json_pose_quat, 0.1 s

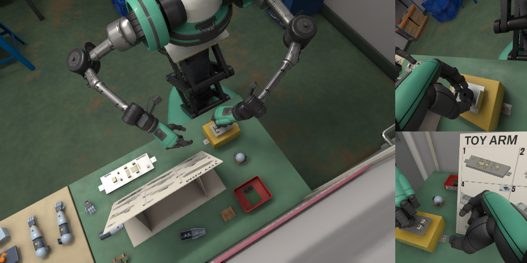R 403 -261 153, 1 65 -76, 100 -1 0, 26, tips 15 18 124, 15 76 125, 6 43 74, -10 40 66, -21 39 59. L 408 -93 104, 2 1 -100, 71 70 2, 20, tips 16 -27 124, 23 -62 125, 6 -63 125, -10 -41 60, -21 -40 54. Base. Camera 789 -367 1070, -38 15 -91, 49 87 -6
{"right": {"position": [0.403, -0.261, 0.153], "rotation": [0.244, -0.666, -0.660, -0.249], "gripper": 0.026, "thumb": [0.015, 0.018, 0.124], "index": [0.015, 0.076, 0.125], "middle": [0.006, 0.043, 0.074], "ring": [-0.010, 0.040, 0.066], "little": [-0.021, 0.039, 0.059]}, "left": {"position": [0.408, -0.093, 0.104], "rotation": [0.008, 0.384, 0.923, 0.008], "gripper": 0.020, "thumb": [0.016, -0.027, 0.124], "index": [0.023, -0.062, 0.125], "middle": [0.006, -0.063, 0.125], "ring": [-0.010, -0.041, 0.060], "little": [-0.021, -0.040, 0.054]}, "base": [0.000, 0.000, 0.000]}

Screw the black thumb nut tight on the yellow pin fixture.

{"right": {"position": [0.404, -0.261, 0.152], "rotation": [0.245, -0.666, -0.659, -0.249], "index": [0.015, 0.075, 0.125], "middle": [0.007, 0.043, 0.075], "little": [-0.021, 0.039, 0.060]}, "left": {"position": [0.408, -0.095, 0.102], "rotation": [0.005, 0.595, 0.804, 0.008], "gripper": 0.005, "thumb": [0.013, -0.033, 0.123], "index": [0.023, -0.059, 0.124], "middle": [0.006, -0.061, 0.124], "little": [-0.021, -0.040, 0.055]}}
